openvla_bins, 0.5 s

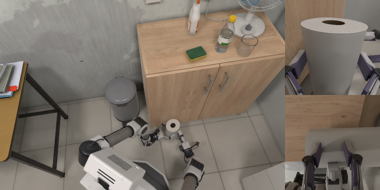R 284 295 1543, -33 -80 50, 7 50 86, 46. L 227 264 1566, 91 -39 16, 41 77 -48, 96. Camera 1664, -7 -51 -86

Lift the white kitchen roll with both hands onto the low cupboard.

130 131 126 128 128 128 120 127 131 126 128 128 128 206
